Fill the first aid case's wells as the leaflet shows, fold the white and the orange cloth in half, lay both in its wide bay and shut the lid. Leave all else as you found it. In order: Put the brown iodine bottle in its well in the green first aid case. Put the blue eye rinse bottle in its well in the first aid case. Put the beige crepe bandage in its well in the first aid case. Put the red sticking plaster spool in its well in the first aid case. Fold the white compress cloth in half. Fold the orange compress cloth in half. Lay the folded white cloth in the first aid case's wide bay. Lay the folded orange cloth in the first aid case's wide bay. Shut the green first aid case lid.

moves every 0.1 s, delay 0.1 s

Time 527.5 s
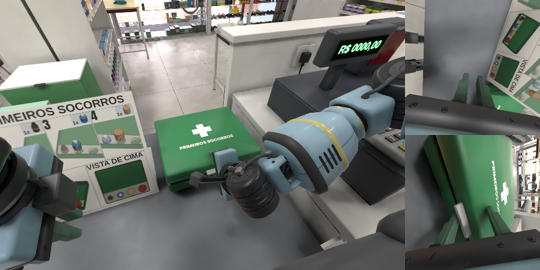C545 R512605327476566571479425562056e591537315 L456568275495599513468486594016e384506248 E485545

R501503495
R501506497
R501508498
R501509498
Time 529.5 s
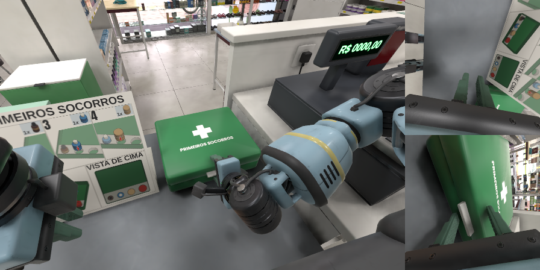C545 R512607325474559576482420557057e589542315 L456568275495599513468486594016e384506248 E485545

hold
R502496493
R504488486498500499500
R502477486496500498500e500482499
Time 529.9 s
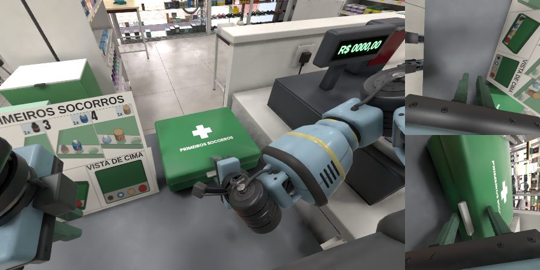C545 R513607324474560575482420558056e590542315 L456568275495599513468486594016e384506248 E485545

R497470489492500497500e502470499
R492467496488500496500e502466496
R489466502485500495500e503464494 Le500499500
R488466504485500495500e501465493
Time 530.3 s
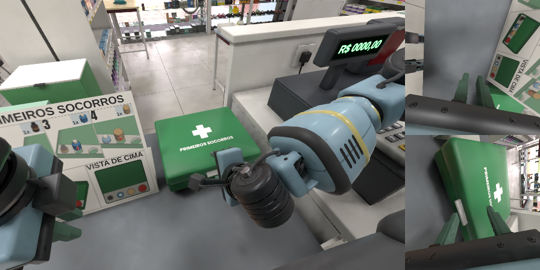C545 R512595320477569568478428566056e590531314 L456568275495599513468486594016e384506248 E485545

R488469503485499495500
R490475502488499496500
R494482501492500497500
R497491500496500499500
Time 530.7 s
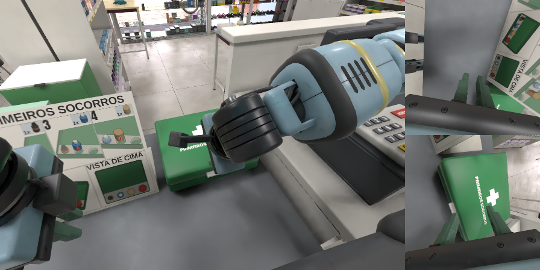C545 R507581322482583552473445579056e590519312 L456568275495599513468486594016e384506248 E485545

hold
hold
hold
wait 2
R501501501
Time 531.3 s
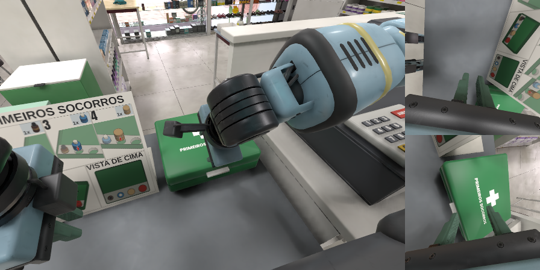C545 R506579321483585549473448581056e590517311 L456568275495599513468486594016e384506248 E485545

hold
R500501500
hold
hold
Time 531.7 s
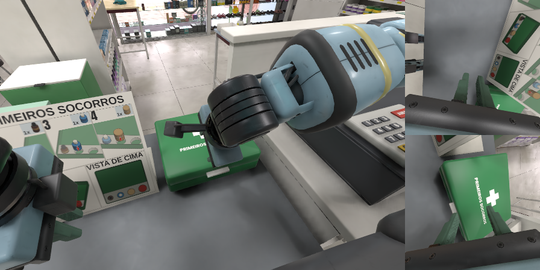C545 R506579322483585549473448581056e590518311 L456568275495599513468486594016e384506248 E485545

hold
hold
hold
hold
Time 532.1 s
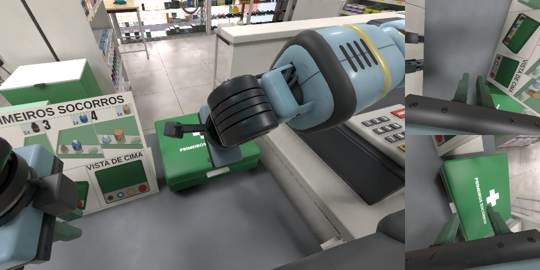C545 R506579322483585549473448581056e590518311 L456568275495599513468486594016e384506248 E485545

hold
hold
hold
hold
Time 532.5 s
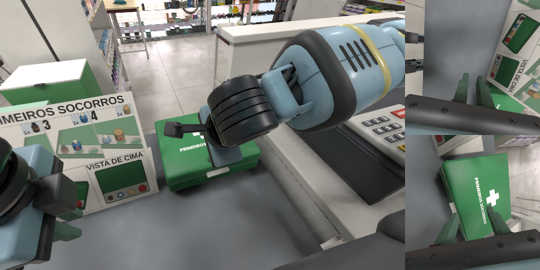C545 R506579322483585549473448581056e590518311 L456568275495599513468486594016e384506248 E485545

done
